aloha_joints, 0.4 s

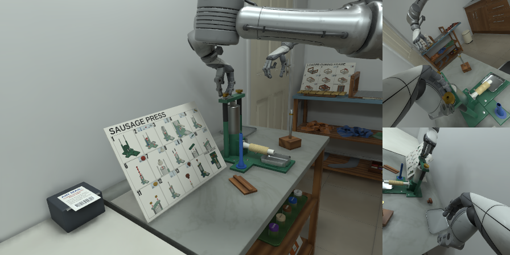R joints 109 91 -112 110 118 -39 -17, 614 -383 1053, 0 0 -100, 71 70 0, 45, tips 14 20 134, 25 81 135, 7 81 135, -11 43 71. L joints 90 51 -75 93 124 -62 -43, 645 59 1036, -1 1 -100, 13 99 1, 27, tips 15 -26 134, 26 -69 136, 7 -69 136, -11 -46 60. Torso joints 692. Base. Camera 109 899 1202, 63 -72 -30, -77 -64 -7
[1.570, 0.882, -1.304, 1.615, 2.159, -1.083, -0.756, 0.26, 0.015, -0.026, 0.134, 0.026, -0.069, 0.136, 0.007, -0.069, 0.136, -0.011, -0.046, 0.060, 1.906, 1.583, -1.948, 1.927, 2.068, -0.689, -0.299, 0.43, 0.014, 0.020, 0.134, 0.025, 0.081, 0.135, 0.007, 0.081, 0.135, -0.011, 0.043, 0.071, 0.692, 0.000, 0.000, 0.000]

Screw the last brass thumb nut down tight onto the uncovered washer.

[1.773, 1.006, -1.692, 1.960, 1.582, -0.620, 0.363, 0.36, 0.014, -0.022, 0.134, 0.026, -0.078, 0.135, 0.007, -0.078, 0.134, -0.011, -0.044, 0.064, 1.904, 1.580, -1.947, 1.922, 2.071, -0.689, -0.302, 0.43, 0.014, 0.020, 0.134, 0.026, 0.081, 0.135, 0.007, 0.081, 0.135, -0.011, 0.043, 0.072, 0.692, 0.000, 0.000, 0.000]
